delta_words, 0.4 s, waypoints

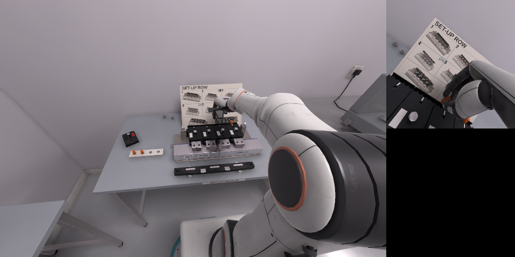R 144 489 633, -3 98 21, -11 -21 97, 5, tips 21 52 177, 34 80 178, 9 76 178, -14 58 89, -31 56 81. Base. Head -6 42. Camera 1457, 0 67 74, 100 0 0

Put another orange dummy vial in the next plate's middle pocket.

R right 22 down 11 away 9 tipaway 1 close 3t500502500i499498499m500499500r500499501l501500501 B500500500
